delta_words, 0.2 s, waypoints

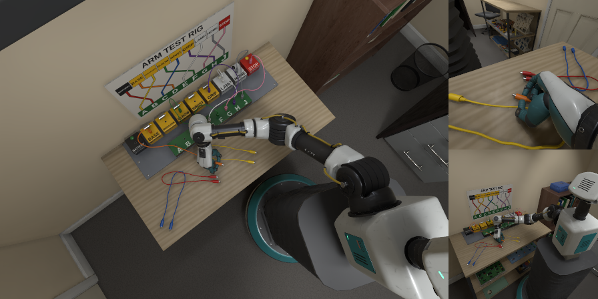R -15 1101 149, 48 87 -14, -28 0 -96, 1, tips 19 34 105, 19 56 106, 7 43 72, -10 40 64, -21 39 58. Base. Camera 1096, 1 98 19, 100 -1 0

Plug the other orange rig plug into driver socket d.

R right 1 up 9 tipaway 0 close 1t500510496i501491496m500500497r500500497l500500497 B500500500
